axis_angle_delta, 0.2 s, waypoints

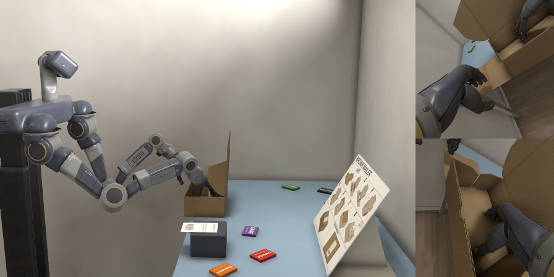R 636 14 865, 2 1 -100, 67 75 2, 94, tips 15 -9 124, 20 98 125, 3 104 124, -13 99 121, -28 100 105. L 545 240 900, 18 -1 -98, -98 3 -18, 52, tips 15 -13 124, 21 -80 126, 4 -81 125, -12 -81 122, -28 -84 109. Base. Camera 728 -1708 1486, -5 98 -20, 100 5 -1

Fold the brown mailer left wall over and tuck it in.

right position: -0.5 -0.3 -2.5; rotation: -0.43 0.87 0.24 1.4; gripper: 7.9; thumb: 0.0 1.0 0.2; index: 0.1 -0.3 0.0; middle: 0.1 -0.4 0.1; ring: 0.0 0.0 0.0; little: 0.0 0.0 0.1
left position: -4.1 2.5 0.3; rotation: 0.02 -1.00 0.00 8.0; gripper: 6.0; thumb: 0.0 0.4 0.0; index: 0.0 -0.4 0.0; middle: 0.0 -0.4 0.0; ring: 0.0 -0.4 0.0; little: 0.0 -0.3 0.0
base: 0.0 0.0 0.0
